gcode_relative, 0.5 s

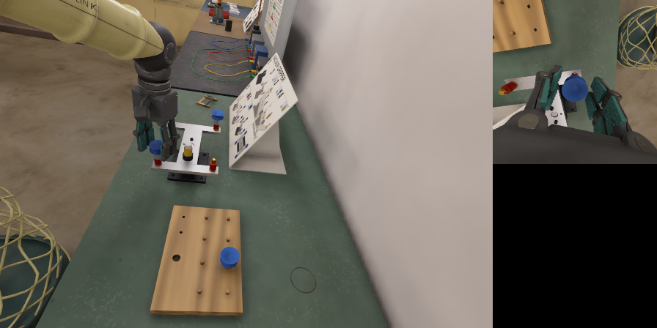R 683 -52 994, -1 0 -100, -87 50 0, 52. Camera 762 -584 1390, 21 75 -62, 98 -13 17

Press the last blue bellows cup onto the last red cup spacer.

G91 G1 X8.1 Y-10.3 Z35.2 A0.1 B0.0 C-0.5 S52.3
